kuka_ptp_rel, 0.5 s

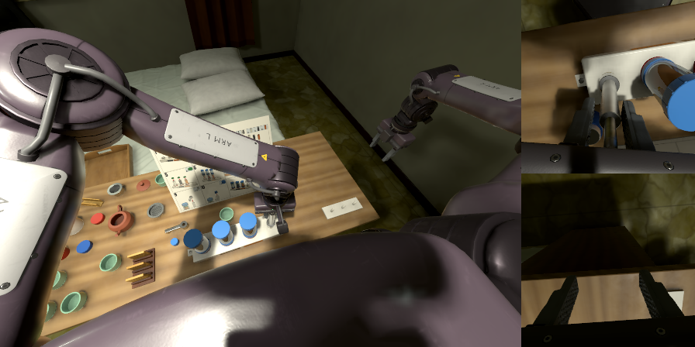R joints 107 77 -127 67 -72 11 -10, 414 -615 928, 0 0 -100, -100 0 0, 66. L joints 109 -19 -121 98 -51 13 -168, 307 -127 915, 0 0 -100, 25 97 0, 29. Torso joints 785. Base. Camera 122 -27 1483, 51 -17 -84, -31 -95 0

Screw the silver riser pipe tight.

L: PTP_REL {A1 -8.07, A2 3.81, A3 5.64, A4 -1.42, A5 -10.00, A6 -5.71, A7 44.25}
